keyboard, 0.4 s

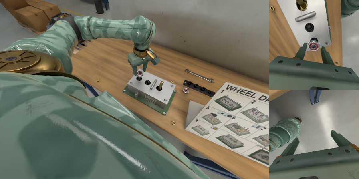R 445 409 -355, 1 100 -1, 77 -1 -64, 110. L 28 381 336, 0 100 1, -88 1 -47, 48. Base. Head 40 60. Camera 539, 0 87 50, 100 0 0

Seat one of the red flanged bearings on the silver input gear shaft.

L> d1 x28
